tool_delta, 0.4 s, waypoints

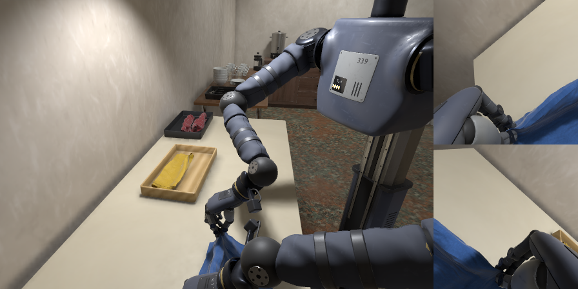R 5 532 535, -1 100 0, -99 -1 13, 0, tips 16 40 124, 24 51 126, 4 52 125, -13 47 122, -28 49 110. L -31 532 307, -1 100 0, 99 1 -15, 0, tips 17 -37 125, 22 -50 125, 5 -50 126, -13 -47 122, -28 -49 109. Base. Camera 1409, 0 44 90, 100 1 0

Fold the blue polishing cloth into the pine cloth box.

R499501463500500500500t502527487i496484493m501491495r500501500l500500500 L500500462t502471487i497518492m500508496r500500500l500500500
